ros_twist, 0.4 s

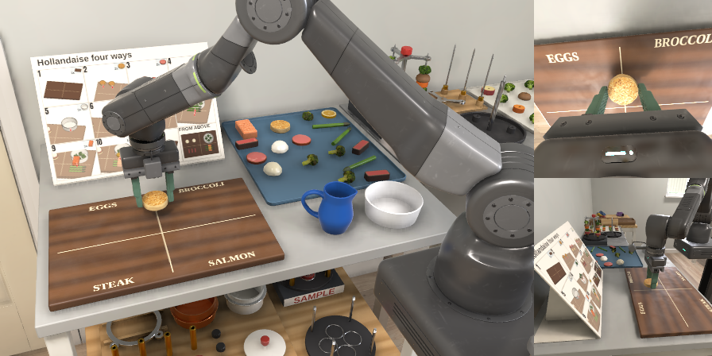R 514 461 61, 0 -1 -100, 0 -100 1, 54. Base. Camera -384 551 696, 78 -30 -55, -34 -94 3

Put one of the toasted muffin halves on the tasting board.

twist: {linear: {x: -0.011, y: 0.149, z: -0.043}, angular: {x: 0.00, y: 0.00, z: 0.00}}
gripper: {position: 0.054}
cmd_vel: {linear: {x: 0.000, y: 0.000}, angular: {z: 0.000}}
